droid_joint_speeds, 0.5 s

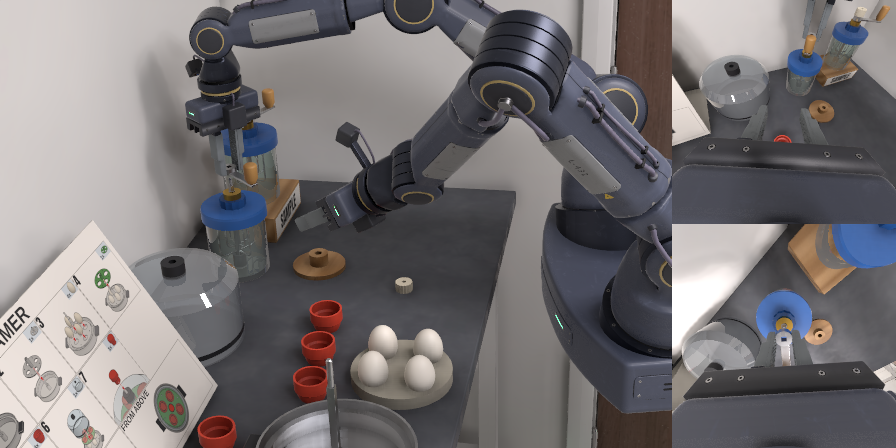R joints -4 56 -18 41 -5 82 48, 652 -281 198, 1 0 -100, -80 -60 -1, 22. L joints -8 39 22 116 -161 21 -51, 511 -71 202, 63 -57 -53, -67 -74 0, 46. Torso joints 578. Base. Camera 479 1387 951, 0 -89 -47, -100 3 -7

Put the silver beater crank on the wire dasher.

[0.01, 0.03, 0.00, -0.01, 0.01, -0.01, 0.00, 1.00, 0.00, 0.00, 0.00, 0.00, 0.00, 0.00, 0.00, 0.58, 0.000, 0.000, 0.000, 0.000]
